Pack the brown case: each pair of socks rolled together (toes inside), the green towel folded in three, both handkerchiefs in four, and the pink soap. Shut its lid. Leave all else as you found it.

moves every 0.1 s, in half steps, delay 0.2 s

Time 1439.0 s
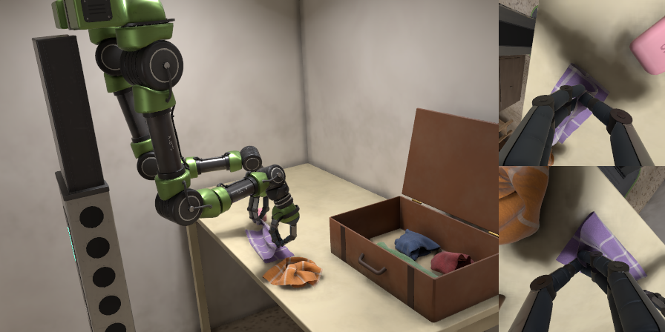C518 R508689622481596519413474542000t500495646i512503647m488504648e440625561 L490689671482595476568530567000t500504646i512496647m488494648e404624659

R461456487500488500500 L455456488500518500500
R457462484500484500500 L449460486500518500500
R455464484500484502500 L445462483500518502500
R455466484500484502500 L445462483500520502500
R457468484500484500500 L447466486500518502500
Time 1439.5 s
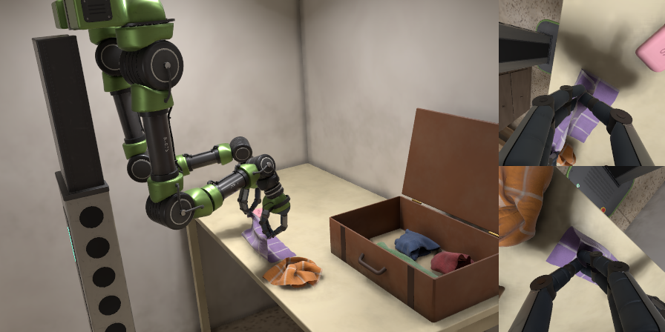C518 R501680619480596518410474536000t500495646i512503647m488504648e435625556 L482680668479596479576529558000t500504646i512496647m488494648e396625658

R459486485 L453484486
R463504487 L457504486498506500500
R467518487 L461520487
R469524489 L463528487
R469528489 L465530487500500500500
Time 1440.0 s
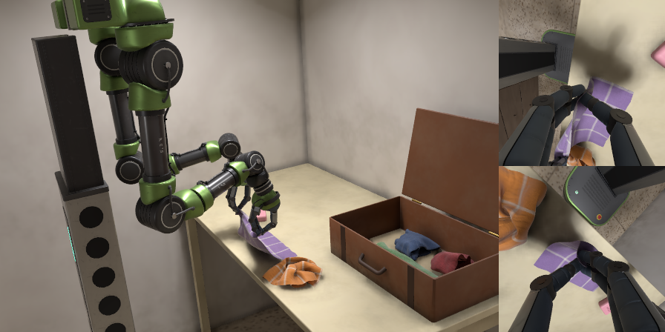C518 R492677616478596516408474529000t500495646i512503647m488504648e429624549 L471676665477595481581530551000t500503646i512496647m488494648e385625657

R469528489 L465528489
R479520492 L475520492
R486510495
hold
hold
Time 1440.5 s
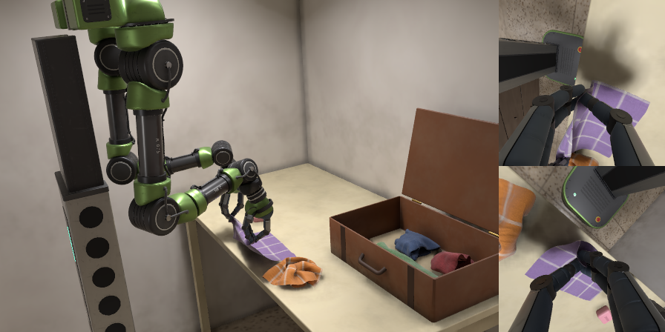C518 R487681615478596516408474529000t500495646i512503647m488504648e426624546 L466681663477595481581530551000t500503646i512496647m488494648e379625656

hold
hold
R512504501 L510502503
R524510504 L524504504
R536516505 L536506507
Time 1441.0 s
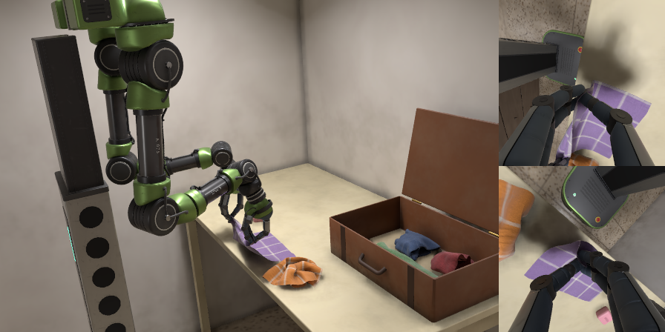C518 R487682615478596516408474529000t500495646i512503647m488504648e426624546 L466682663477595481581530551000t500503646i512496647m488494648e379625656

R540518505 L540506507
R542518507 L539506509
R540518507 L539506509
R538518505 L538510507
R536520505 L536516507
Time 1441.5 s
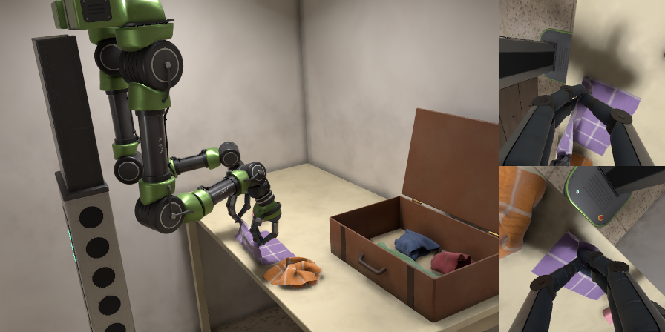C518 R495685617478596516408474529000t500495646i512503647m488504648e430625551 L474683665477595481581530550000t500503646i512496647m488494648e387625657

R536520505 L536522507
R536522507 L535524509
R536520507 L535524509
R536520507 L535524509
R534524505500500500500 L534530507
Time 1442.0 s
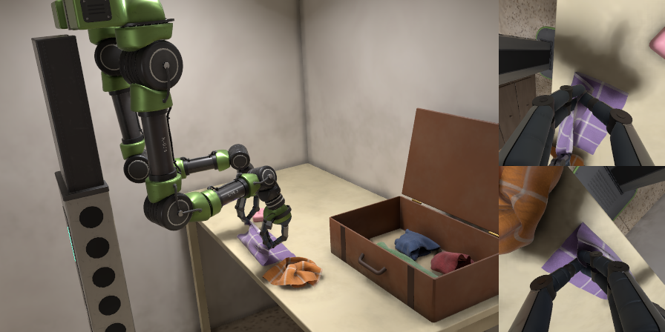C518 R503690618478596516408474529000t500495646i512503647m488504648e435625556 L482688666476595481581530550000t500503646i512496647m488494648e395625658

R532528505 L530536506
R528530504 L528542506
R528530504 L526542506
L518530503
R510510501 L508516503
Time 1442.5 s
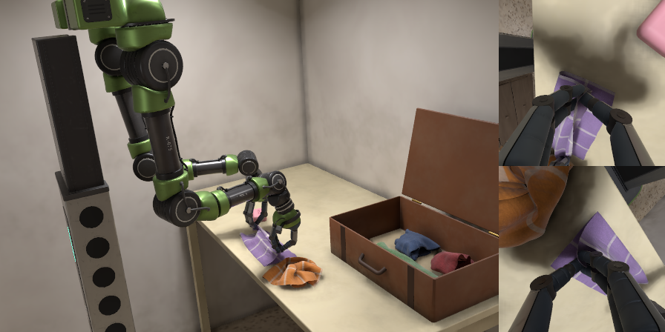C518 R509695619478596516408474529000t500495646i512503647m488504648e440625560 L488695668476595481581530550000t500503646i512496647m488494648e402624659

R502502500
hold
L498498500
hold
R500500498t500514492i500489494m500488493 L500498500t500486492i500510495m500514493
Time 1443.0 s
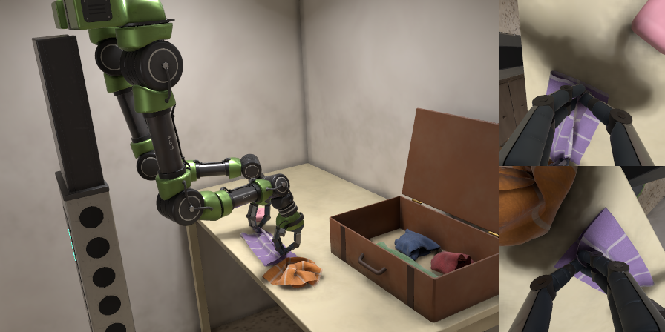C518 R511697620478596516408474529000t500495646i512503647m488504648e441625561 L489697668477595481581530551000t500503646i512496647m488494648e404624659

R504498496t500497498i500505498m500504498 L504498502t500503498i500494499m500498497
R508498497t500481500i500524500m500524500 L506496504t500522500i500478500m500479499
R510498497t500475501i500528500m500528500 L507496507t500527501i500473501m500474499
R510498497t500474501i500524500m500523500 L508496505t500526501i500476501m500476500
R510496497t500485500m500512499 L508498505t500514500i500487500m500488500
R510496495i500505500 L510498505
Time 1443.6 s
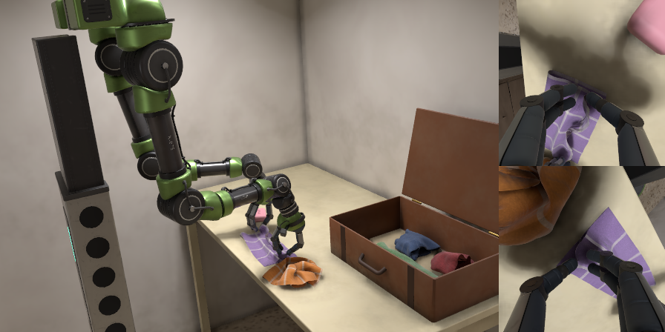C518 R512697619478596516408474529023t500480645i512521647m488521648e442625562 L491697669477595481581530551024t500520646i512479647m488479647e405624659

R510496495 L510496505i500499500m500499500
R508498495 L510496505
R508498497 L507496507
R508498497 L507496507
R510496497 L507496507
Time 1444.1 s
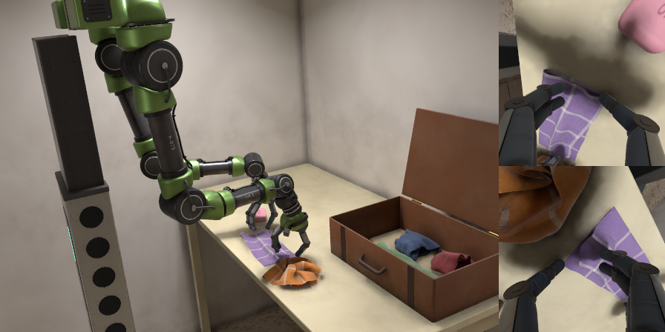C518 R514697618478596516408474529051t500466645i512533647m488533647e443625562 L493696670477595481581530550050t500534646i512467647m488467647e407623660

R510496495 L508498505
R510496495 L510498505
R510498495 L510496505
R508498497 L509496507
R506498497 L506496504
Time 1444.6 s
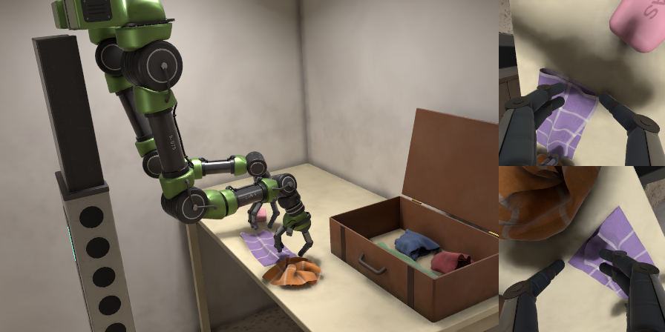C518 R517696618478596516408474529051t500465645i512533647m488533647e444625563 L495696671477595481581530550050t500534646i512467647m488467647e409623660

hold
L500498500
hold
hold
R496476504504508498500t500502500i500498500m500498500 L496480504
R493456507508516495500t500508499i500493499m500494499 L493460509
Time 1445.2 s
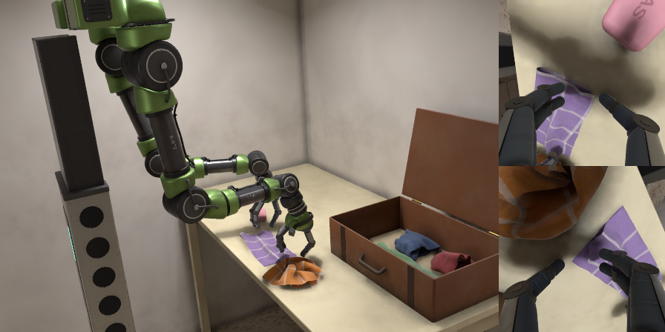C518 R518696617478596516408474529051t500465645i512533647m488533647e445625563 L496696672477595481581530551050t500534646i512467647m488467647e410623660

R491438509513522493500t500503499i500497499m500497499 L493444513
R489434511517530493500t500500501i500500499m500499500 L489442513
R487444513530554500500t500498501i500502501m500502501 L483450517499498494500
R483462515543582510500i500501501 L474460520499496488500
R479474516553600518500 L470468526499494484500
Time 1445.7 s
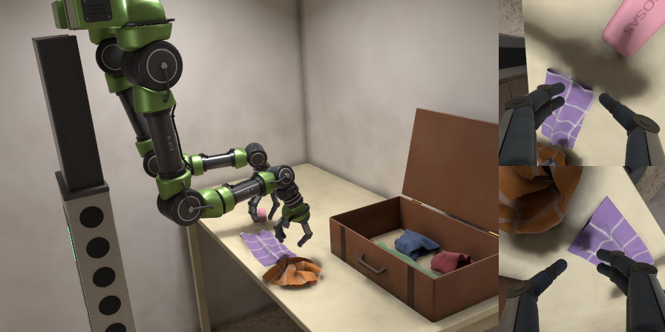C518 R517686620485595529414473543045t500468646i512530646m488530646e440625560 L495687674478596481581529551050t500534646i512467647m488467647e408623661

R477478516556608523500 L466472525499494482500
R476478518554608527500 L466474525498492480500
R478478520550606530500 L464474525498492480500
R478478520546604532500 L466474527498492480500
R478478522541600534500 L466474527498494480500
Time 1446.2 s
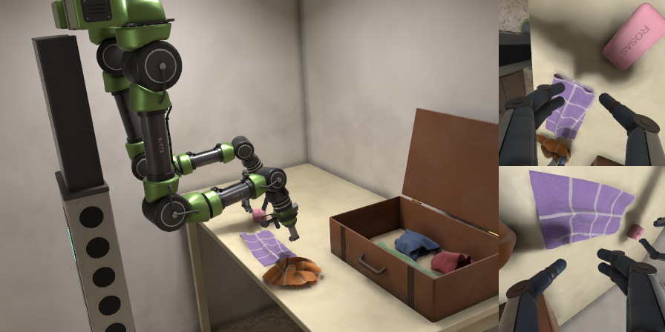C518 R513680624507576565465441573046t500468646i512531647m488531647e430625553 L489681679491597479582519554050t500534646i512467647m488467647e396625659

R476478522537598537500 L466474527498494480500
R478476524535594539500 L466474527498492480500
R478478522531592541500 L464474527498492482500
R478480524529590541500 L466476523498492482500
R476490522525590542500 L476482518
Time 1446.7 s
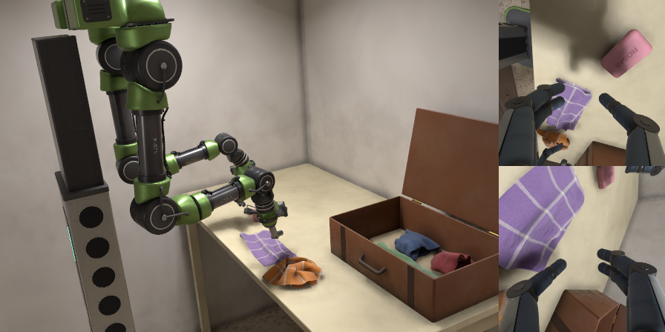C518 R509676629537564568530423556046t500468646i512531647m488531647e425624549 L482676685506597477581509558050t500534646i512467647m488467647e384625655

R472502522524592546500 L487490509501498492500
R472510522522594548500
R472514522520594552500
R472514520517596556500 L498500500
R472514520515596557500
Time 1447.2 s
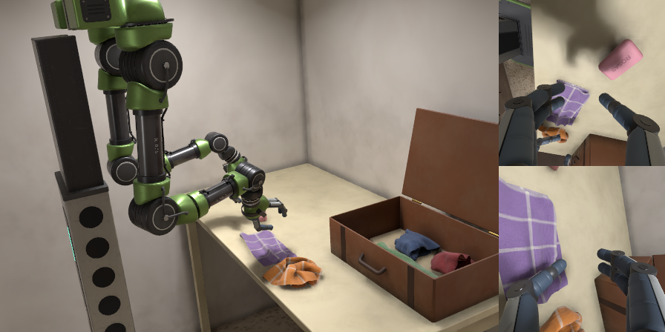C518 R505676634555569547576435508046t500468646i512531647m488531647e427624548 L480673687512597477580504560050t500534646i512467647m488467647e380625653

R474514522511598561500
R474514522509600565500
R476514522506602571500
R476516520502604576500
R478514520499606582500
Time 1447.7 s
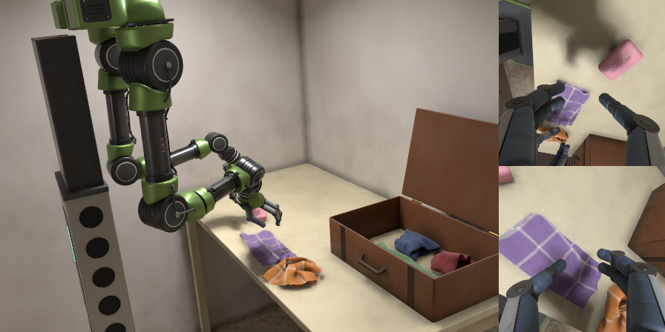C518 R500679638543589517580472446046t500468646i512531647m488531647e433625553 L479674687512597477580504560050t500534646i512467647m488467647e380625653

R480512518495604582500
R487508513495576560500
R491504507497542534500 L498498498
hold
hold
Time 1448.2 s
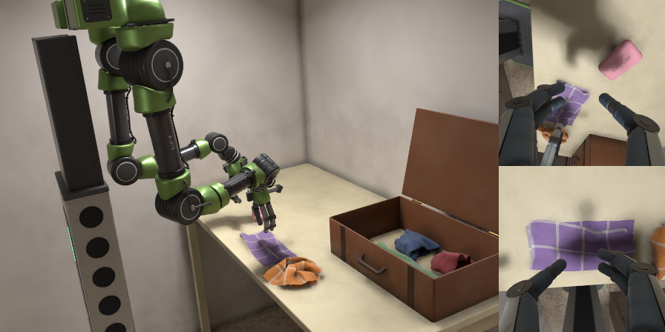C518 R496682641502600500540500408046t500468646i512531647m488531647e441625562 L480674687512597477580504560050t500534646i512467647m488467647e380625653

hold
R498498498500500500500
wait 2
R500524500
R500548500
R500568500
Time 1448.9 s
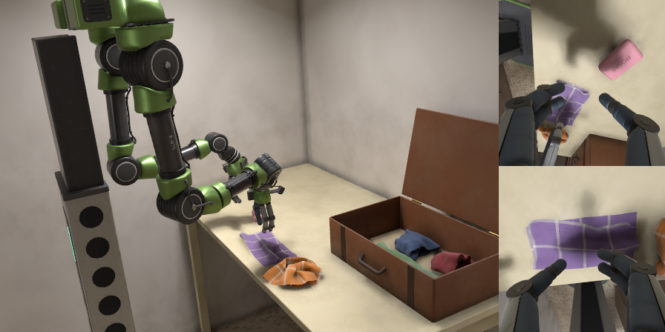C518 R495682641500600500538500407046t500468646i512531647m488531647e441625563 L479674687512597477580504560050t500534646i512467647m488467647e380625653

R500570500
R500556500
R500540500
R500526500
R498520498
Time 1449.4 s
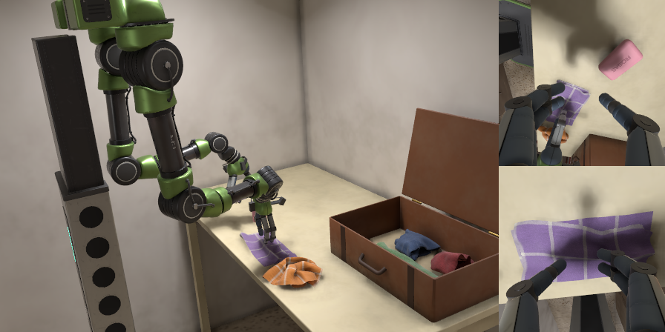C518 R496695641500600500538500407046t500468646i512531647m488531647e443625564 L479674687512597477580504560050t500534646i512467647m488467647e380625653

R498518498
R498518498
hold
hold
hold
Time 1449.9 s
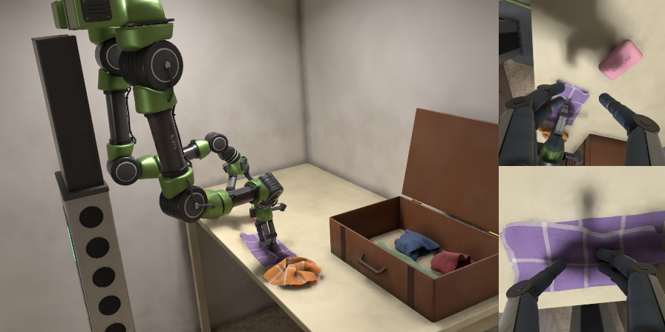C518 R496699641500600500538500407046t500468646i512531647m488531647e443625564 L479674687512597477580504560050t500534646i512467647m488467647e380625653

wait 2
Rt500505500i500495500m500495500
Rt500506500i500494500
Rt500506500i500494500m500494500
Rt500506500i500494500m500494500
Rt500506500i500494500m500494500
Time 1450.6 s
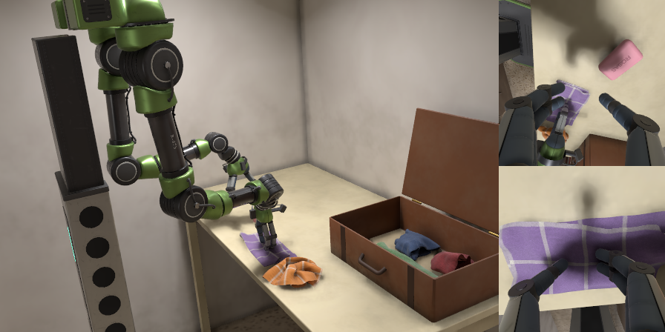C518 R496699641500600500538500407037t500473646i512526647m488527647e443625564 L479674687512597477580504560050t500534646i512467647m488467647e380625653

Rt500506500i500494500m500494500
Rt500506500i500494500m500494500
Rt500506500i500494500m500494500
Rt500506500i500494500m500494500
Rt500506500i500494500m500494500
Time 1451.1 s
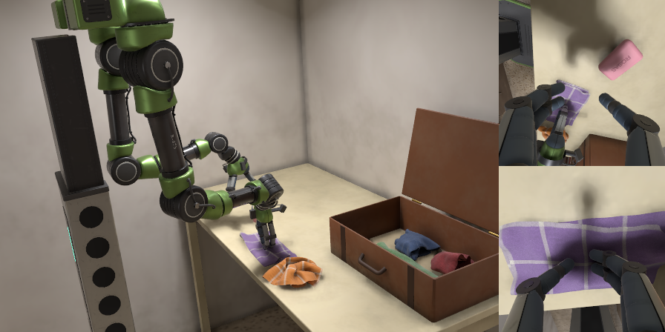C518 R496699641500600500538500407021t500481646i512519647m488520647e443625564 L479674687512597477580504560050t500534646i512467647m488467647e380625653

Rt500506500i500494500m500494500
Rt500506500i500494500m500494500
Rt500506500i500494500m500494500
Rt500506499i500493499m500494499
Rt500506499i500493499m500494499
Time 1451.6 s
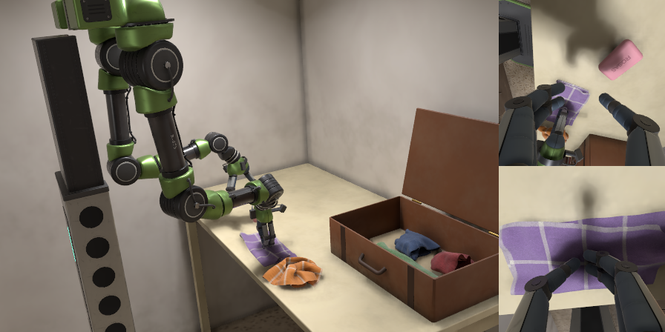C518 R496699641500600500538500407003t500490646i512510647m488511647e443625564 L479674687512597477580504560050t500534646i512467647m488467647e380625653

Rt500505500i500494500m500494500
Rm500495500
Rt500502499i500497499m500498499
Rt500508496i500493496m500494497
Rt500512494i500490495m500491496
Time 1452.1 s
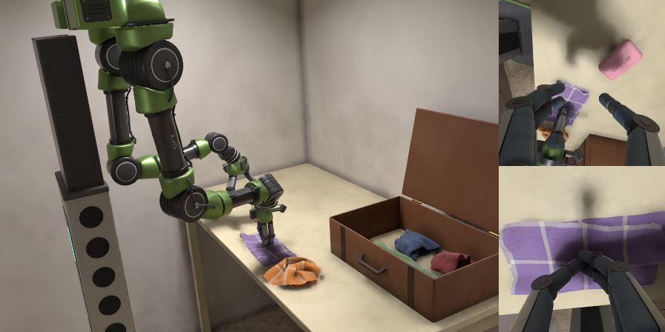C518 R496699641500600500538500407000t500496646i512503647m488504647e443625564 L479674687512597477580504560050t500534646i512467647m488467647e380625653

Rt500514494i500488495m500490496
Ri500489495
Rt500512494
Rt500497500i500501500m500501500
hold
Ri500501499
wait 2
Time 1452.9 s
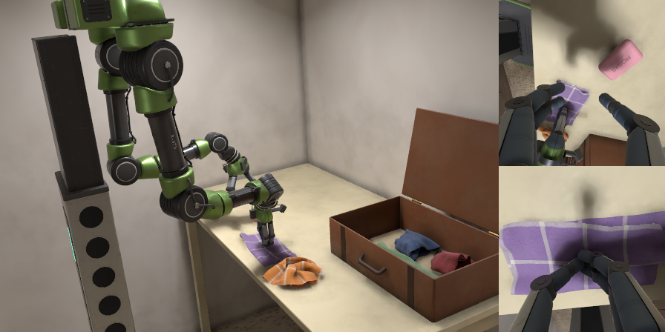C518 R496699641500600500538500407000t500495646i512504647m488504647e443625564 L479674687512597477580504560050t500534646i512467647m488467647e380625653

Rt500501499m500499499
Ri500499499
Rt500501499
Rt500502499i500498499m500498499
Rt500503499
hold
hold
Rt500502499
hold
hold
hold
hold
hold
hold
hold
hold
hold
hold
hold
hold
hold
R498498500
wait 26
R498494498t500498500i500502500m500502500
R498490498t500485502i500515502m500515502
R498486498t500476501i500522501m500522501
R500486500t500473500i500526500m500526500
R500490500t500480499i500521499m500521499
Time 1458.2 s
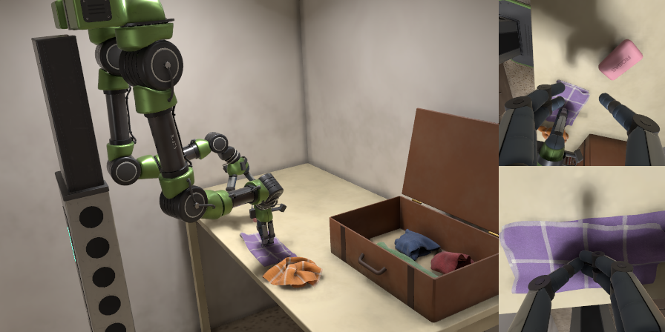C518 R496699641500600500538500407000t500492645i512508647m488508647e443625564 L479674687512597477580504560050t500534646i512467647m488467647e380625653

Ri500513499m500513499
hold
R498498498
hold
hold
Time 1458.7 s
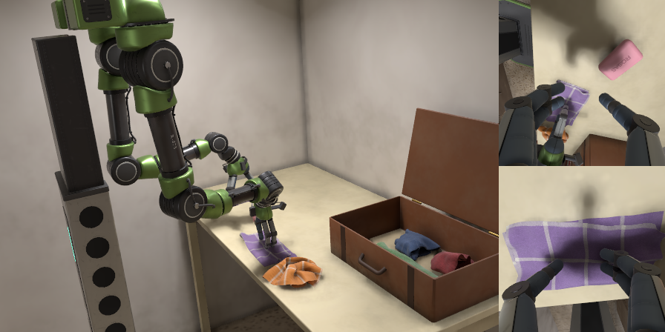C518 R496697641500600500538500407056t500463645i512536647m488536647e443625564 L479674687512597477580504560050t500534646i512467647m488467647e380625653

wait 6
R498504500
R498508500
R498510500
R500510500
R500512498
R500512498
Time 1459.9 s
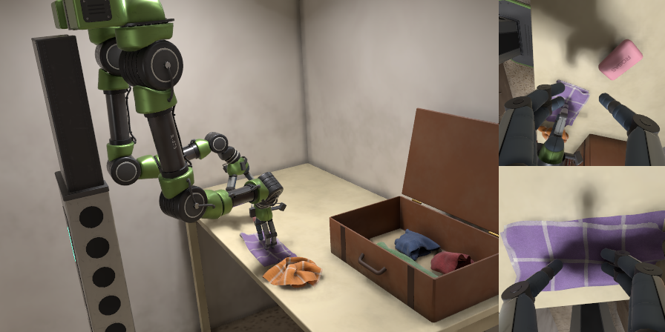C518 R496698641500600500538500407056t500463645i512536646m488536647e443625564 L479674687512597477580504560050t500534646i512467647m488467647e380625653

hold
hold
hold
R498502500t500504500i500496500m500496500
Rt500505500i500495500m500495500
Rt500505500
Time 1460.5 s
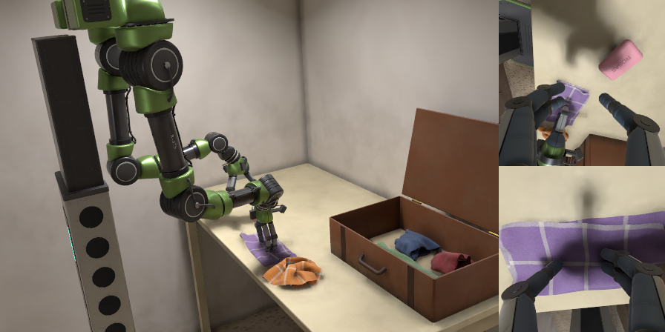C518 R496700641500600500538500407056t500463645i512536646m488536646e443625565 L479674687512597477580504560050t500534646i512467647m488467647e380625653

Rt500505500i500495500m500495500
Rt500505500i500495500m500495500
Rt500505500i500495500
Rt500505500i500495500m500495500
Rt500505500i500495500m500495500
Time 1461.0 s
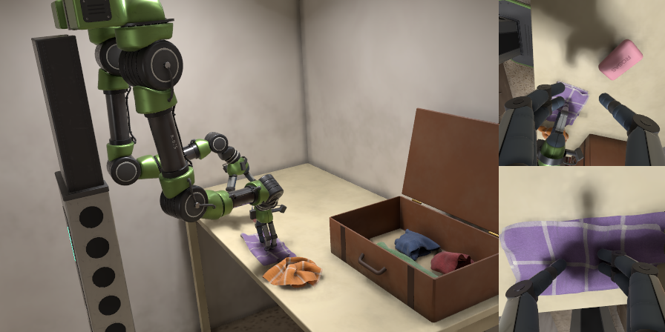C518 R496700641500600500538500407043t500470646i512530646m488530646e443625565 L479674687512597477580504560050t500534646i512467647m488467647e380625653

Rt500505500i500495500
Rt500505500i500495500m500496500
Rt500505500i500496500m500496500
Rt500505500i500495500m500496500
Rt500505500i500496500m500496500
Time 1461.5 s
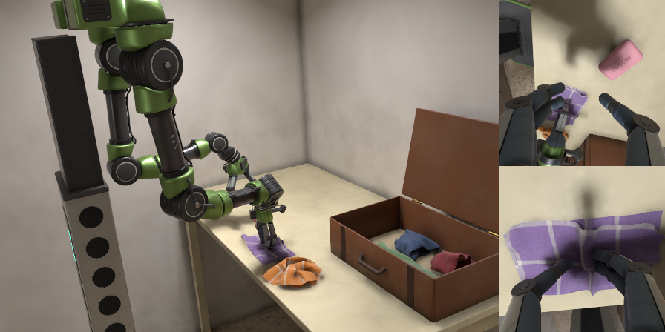C518 R496700641500600501538500407032t500476646i512524646m488525646e443625565 L479674687512597477580504560050t500534646i512467647m488467647e380625653

Rt500505500i500496500m500496500
Rt500505500i500496500m500496500
Rt500505500i500496500m500496500
Rt500505500i500496500m500496500
Rt500505500i500496500m500496500
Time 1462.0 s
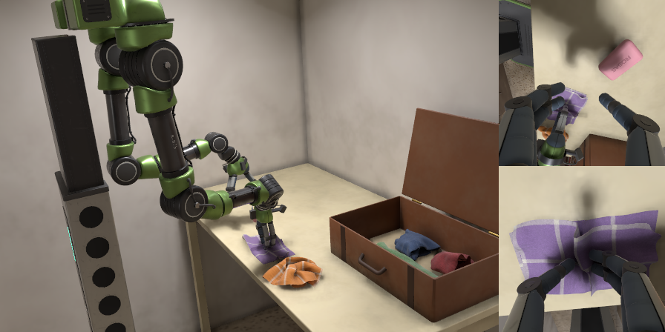C518 R496700641500600501538501407019t500482646i512518646m488520646e443625565 L479674687512597477580504560050t500534646i512467647m488467647e380625653

Rt500505500i500495500m500496500
Rt500505500i500495500m500496500
Rt500505500i500495500m500496500
Rt500505500i500495500m500496500
Rt500505500i500495500m500495500
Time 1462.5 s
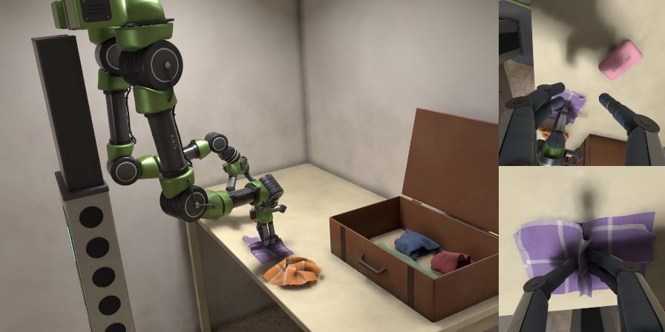C518 R496700641500600501538501407006t500490646i512512647m488514646e443625565 L479674687512597477580504560050t500534646i512467647m488467647e380625653

Rt500501500i500494500m500495500
Ri500494499m500494499
Rt500500499i500493499m500494499
Ri500498499m500494499
Rm500494499
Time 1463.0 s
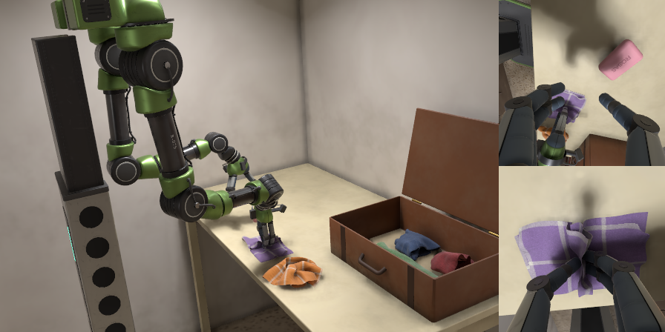C518 R496700641500600501538501407001t500489646i512507647m488508647e443625565 L479674687512597477580504560050t500534646i512467647m488467647e380625653

Rm500494499
Rm500494499
Rt500505498i500495498m500496498
Rt500512495i500490496m500492496
Rt500518491i500486493m500487493
Ri500485493m500486493
Rt500518491i500486494
hold
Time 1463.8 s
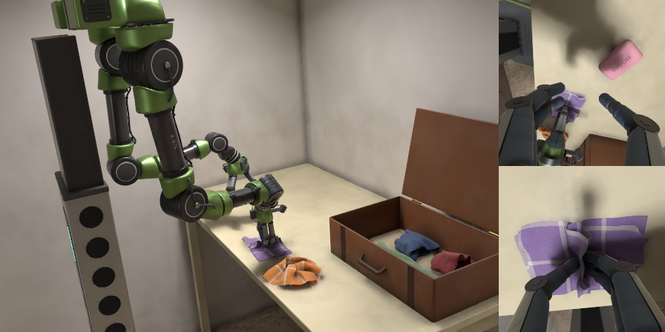C518 R496700641500600501538500407000t500490646i512507647m488507647e443625565 L479674687512597477580504560050t500534646i512467647m488467647e380625653

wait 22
R498490498
R498478498
R498468498
R498464498
R498462498
R498460498
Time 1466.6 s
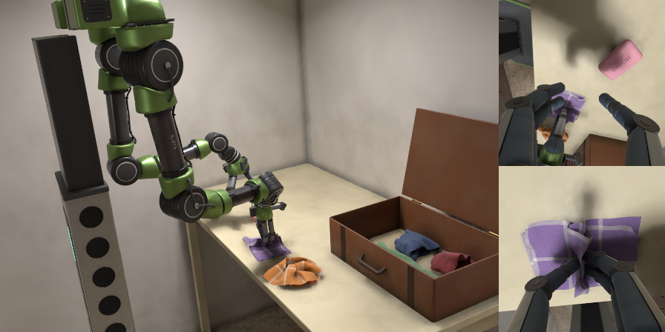C518 R496696641500600501538500407000t500490645i512507647m488507647e443625564 L479674687512597477580504560050t500534646i512467647m488467647e380625653

R504448500
R508438503
R512430503
R514426503
R514426503
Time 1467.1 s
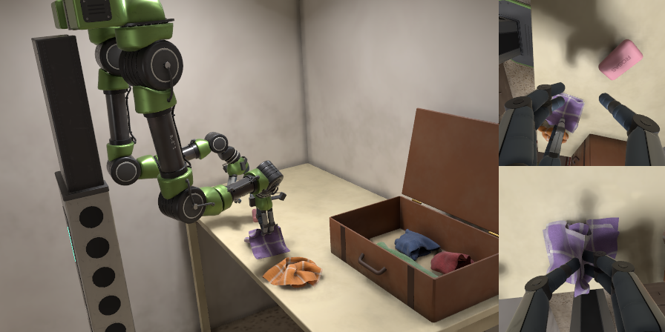C518 R497685641500600501538500407000t500490645i512507647m488507647e443625564 L479674687512597477580504560050t500534646i512467647m488467647e380625653

R514426503
R514426503
R514426503
R514426503
R512430503
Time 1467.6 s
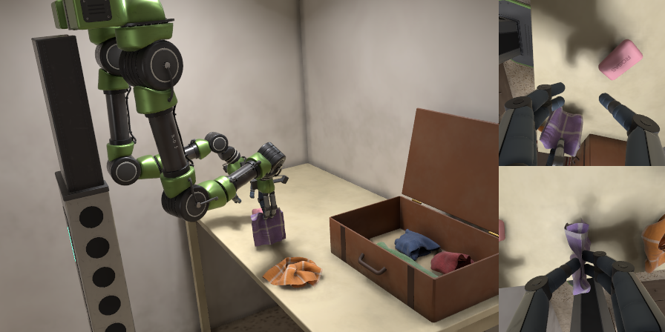C518 R500670642500600501538501407000t500490645i512507647m488507647e445624566 L479674687512597477580504560050t500534646i512467647m488467647e380625653

R508448501
hold
hold
hold
hold
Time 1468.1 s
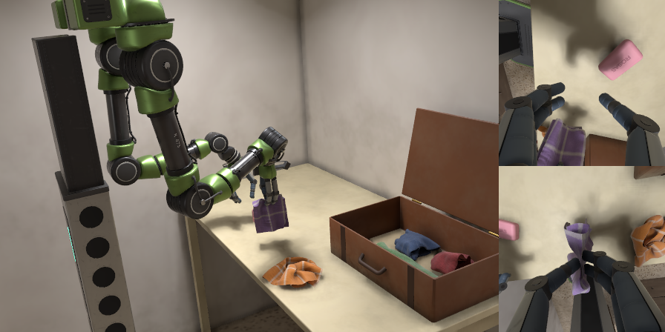C518 R502661643500600501538500407000t500490645i512507647m488507647e447624568 L479674687512597477580504560050t500534646i512467647m488467647e380625653

hold
hold
hold
hold
hold
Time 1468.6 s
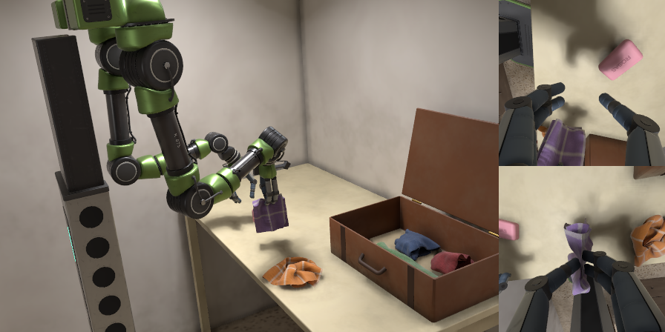C518 R502661643500600500538500407000t500490645i512507647m488507647e447624568 L479674687512597477580504560050t500534646i512467647m488467647e380625653

hold
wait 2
R508474499
R516448497
R524426496
R527420494
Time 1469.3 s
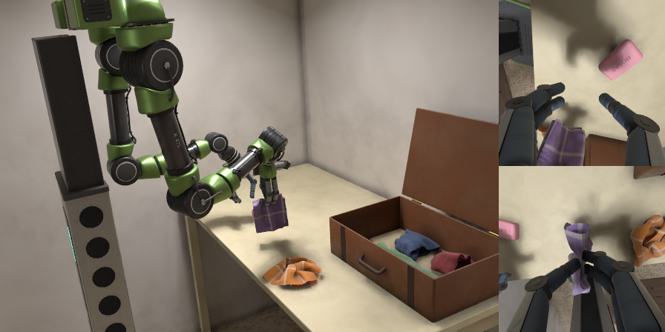C518 R502659643500600500538500407000t500490645i512507647m488507647e449624569 L479674687512597477580504560050t500534646i512467647m488467647e380625653

R529418494
R529418494
R527418494
R524422496
R518444496
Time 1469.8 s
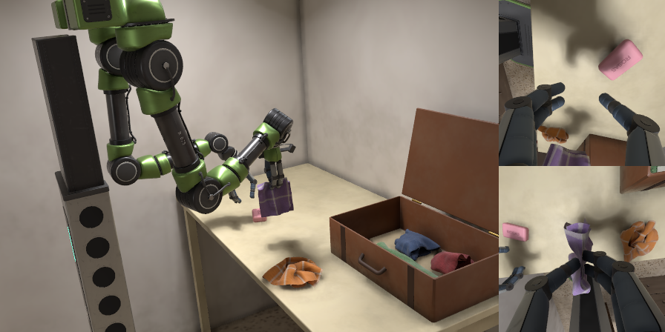C518 R508643642500600501538501407000t500490645i512507647m488507647e456622574 L479674687512597477580504560050t500534646i512467647m488467647e380625653

hold
R502488498
hold
hold
hold
